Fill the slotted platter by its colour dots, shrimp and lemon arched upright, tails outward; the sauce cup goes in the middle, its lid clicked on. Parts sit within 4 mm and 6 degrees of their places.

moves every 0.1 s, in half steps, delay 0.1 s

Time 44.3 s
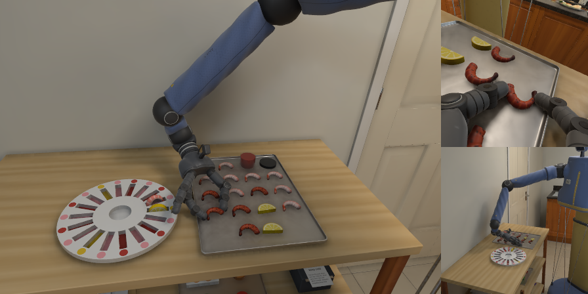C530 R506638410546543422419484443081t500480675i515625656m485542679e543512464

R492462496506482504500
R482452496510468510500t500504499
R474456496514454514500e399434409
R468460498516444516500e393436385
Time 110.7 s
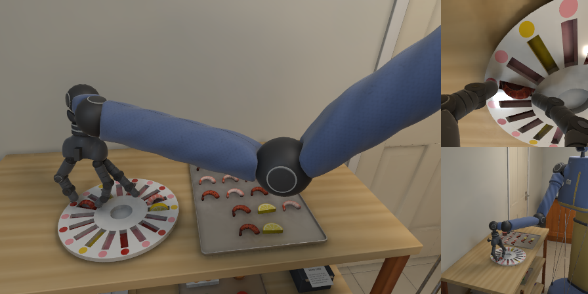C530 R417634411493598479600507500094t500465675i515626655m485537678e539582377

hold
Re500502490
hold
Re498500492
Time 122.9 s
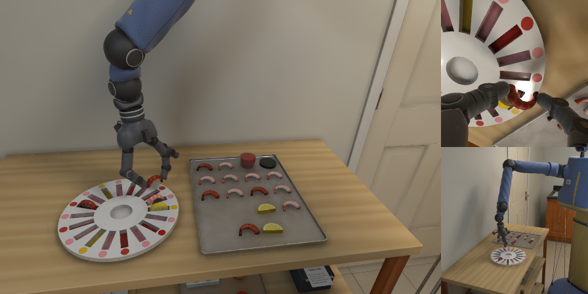C530 R454627423517598490553499585081t500482675i515626655m485544679e520464442

R498504502496490498500
hold
hold
hold
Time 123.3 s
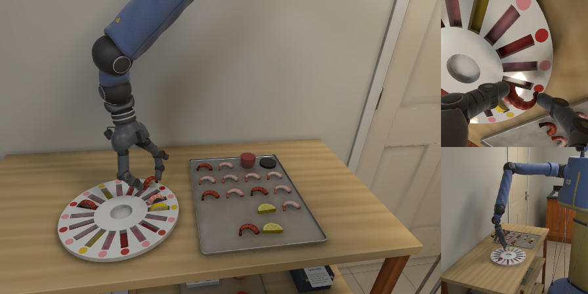C530 R453628424520597488547501588081t500482675i515626655m485544679e519467442

hold
R500498496
R500506494500500502500
R502514490500500504500e504528510
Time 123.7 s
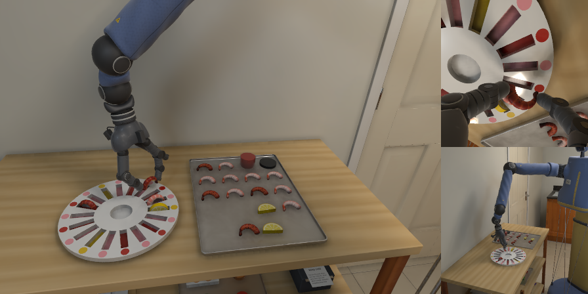C530 R453628423520597488547501588081t500482675i515626655m485544679e519467442

R504520488500500504500e508542516
R504522490e508550518
R502516490500500502500e506542512
R502506494e506532510
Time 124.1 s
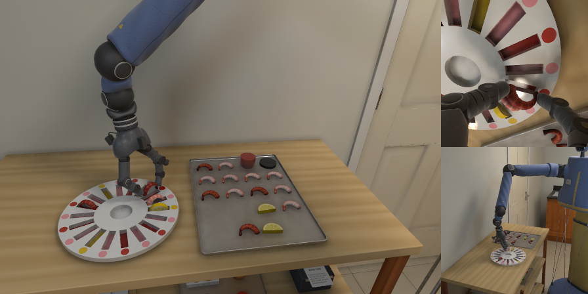C530 R453633421517598488547503588081t500482675i515626655m485544679e522475446

Re502520504
hold
hold
hold
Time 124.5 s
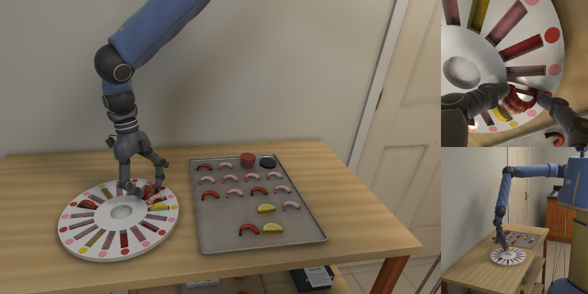C530 R453634421517598488547503588081t500482675i515626655m485544679e523476447

Rt500495500m500498499
Rt500497499
Rt500497499m500497499
Rt500496499m500497499
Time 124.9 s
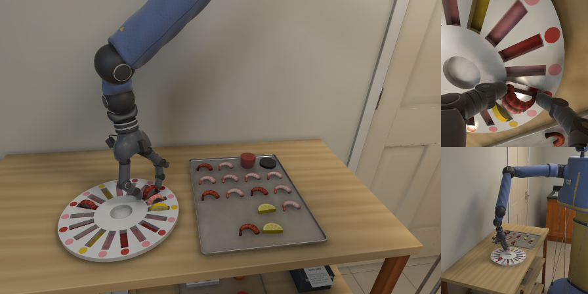C530 R453634421517598488547503588084t500478675i515626655m485543678e522476447

Rt500496499
Rt500495500m500497500
Rt500493501m500500501
Rt500492502m500502501
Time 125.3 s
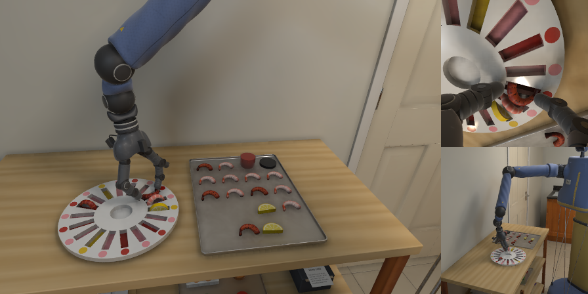C530 R453634421517598488547503588088t500473674i515626655m485540677e522476447

Rt500492501
hold
hold
hold
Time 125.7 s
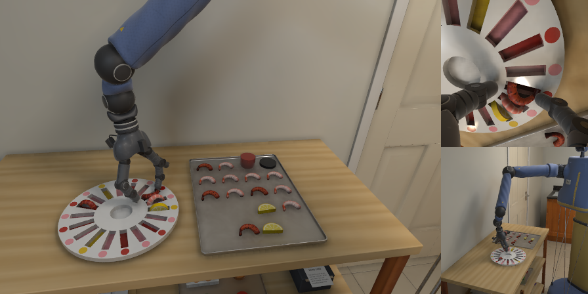C530 R453634421517598488547503588098t500464675i515626655m485542678e522476447

R500494498t500501500
R498490498500500502500e502510506
R492486492506500508500e510514518
R488486488514500516500e518518524
R482488478520500522500e518524524
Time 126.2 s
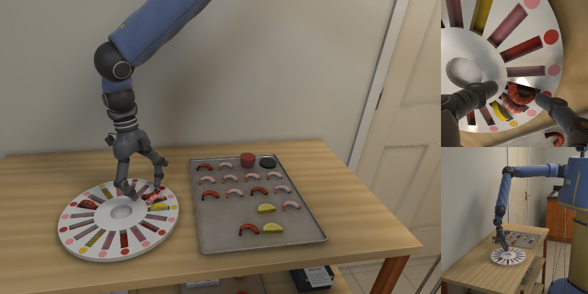C530 R452632421513599491547502588097t500465675i515626655m485542678e525477451

R478492470522500526500e516532520
R476496468516500520500e502528504
R476496470508500510500
R482500474
